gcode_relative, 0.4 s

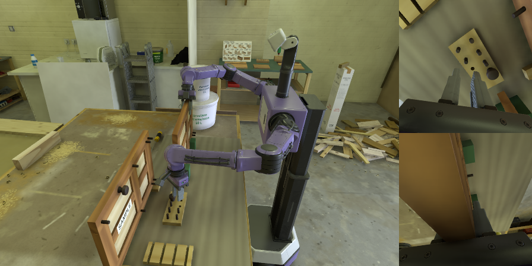R 554 13 284, 0 38 -92, -100 0 0, 28. L 521 502 137, 0 0 -100, 71 -70 0, 23. Base. Camera 358 1207 866, 9 -86 -51, -99 -10 0

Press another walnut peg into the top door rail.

T1 G91 G1 X0.0 Y0.0 Z0.0 A0.0 B0.0 C0.0 S18.2
T2 G91 G1 X1.8 Y1.7 Z-51.8
